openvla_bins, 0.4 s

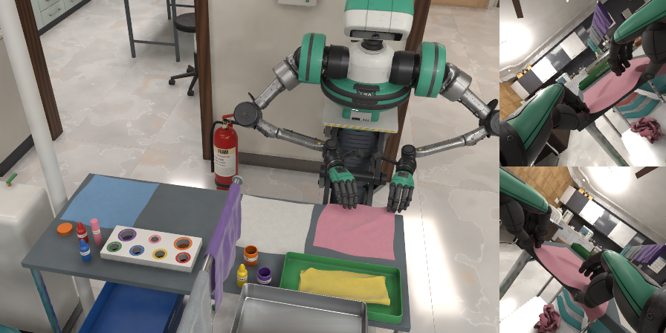R 339 128 1691, 11 99 -3, 15 -4 -99, 35, tips 15 22 124, 21 73 125, 4 73 125, -13 70 122, -27 73 110. L 476 139 1684, -23 97 -1, 28 8 96, 0, tips 15 -42 125, 21 -54 127, 4 -51 125, -13 -47 121, -27 -49 109. Base. Camera 1115, 1 -81 -59

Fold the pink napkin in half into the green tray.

108 125 132 128 145 140 80 128 132 128 128 126 128 128 126 128 128 125 128 128 124 128 128 128 128 128 128 128 0 128 128 128 128 128 128 128 128 128 128 128 128 128 128 128 128 128 128
